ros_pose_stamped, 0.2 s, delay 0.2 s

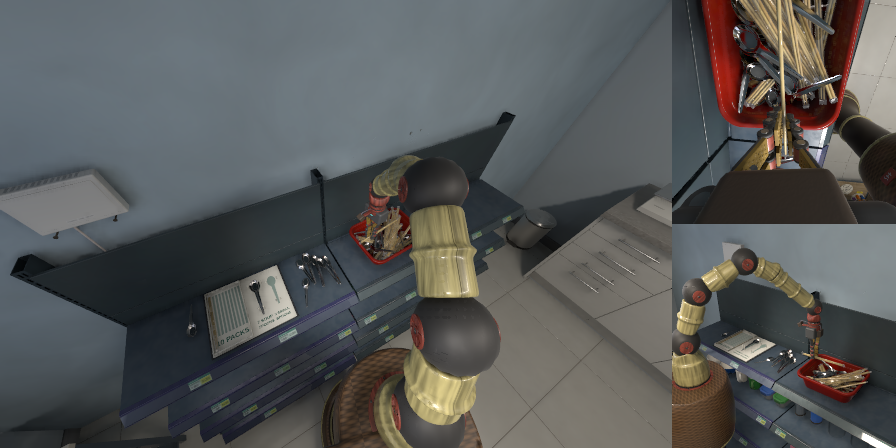R 643 -110 165, 1 0 -100, -91 -42 -1, 5. Base. Camera 56 174 957, 65 -13 -75, -20 -98 0
pose: {position: {x: 0.6431, y: -0.1097, z: 0.1651}, orientation: {x: -0.844, y: 0.537, z: -0.002, w: 0.003}}
gripper: {position: 0.0045}
base: {forward: 0.0000, left: 0.0000, turn_left: 0.000}

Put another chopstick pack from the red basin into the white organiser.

pose: {position: {x: 0.6303, y: -0.1018, z: 0.1660}, orientation: {x: -0.951, y: 0.308, z: -0.001, w: 0.003}}
gripper: {position: 0.0004}
base: {forward: 0.0000, left: -0.0002, turn_left: 0.000}
